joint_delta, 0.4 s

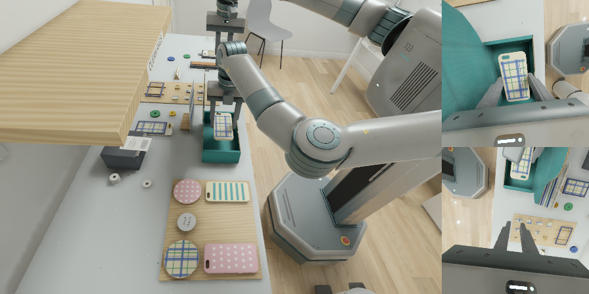R joints 99 39 -90 90 -83 96 -39, 659 -241 1022, 0 0 -100, 100 1 0, 26. L joints 79 9 -78 80 77 -97 -21, 650 -26 893, 0 0 -100, -100 -1 0, 69. Torso joints 675. Base. Camera 718 538 1410, -8 -65 -75, -100 3 8

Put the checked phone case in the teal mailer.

L451500477480457546482497 B500500500
